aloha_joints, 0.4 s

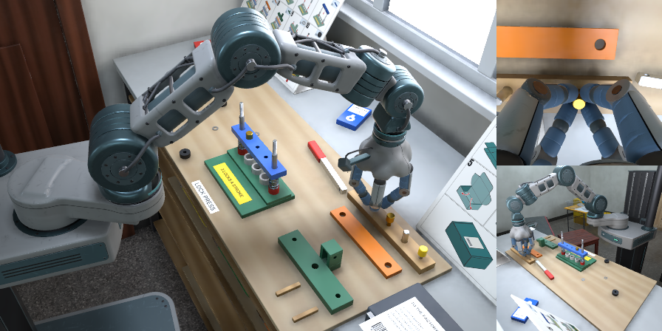R joints 27 -20 44 76 0 60 -63, 680 -129 59, 0 0 -100, 55 83 0, 13, tips 0 -15 158, 15 0 159, 0 17 158, -17 0 159. Torso joints 541. Base. Camera 217 -793 826, 21 72 -66, 96 -29 -2
[0.463, -0.347, 0.777, 1.323, 0.001, 1.042, -1.101, 0.08, 0.000, -0.015, 0.158, 0.015, 0.000, 0.159, 0.000, 0.017, 0.158, -0.017, 0.000, 0.159, 0.541, 0.000, 0.000, 0.000]

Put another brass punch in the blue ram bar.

[0.462, -0.346, 0.771, 1.321, 0.001, 1.049, -1.101, 0.00, 0.000, -0.005, 0.152, -0.001, 0.000, 0.149, 0.000, 0.001, 0.149, -0.001, 0.000, 0.149, 0.541, 0.000, 0.000, 0.000]
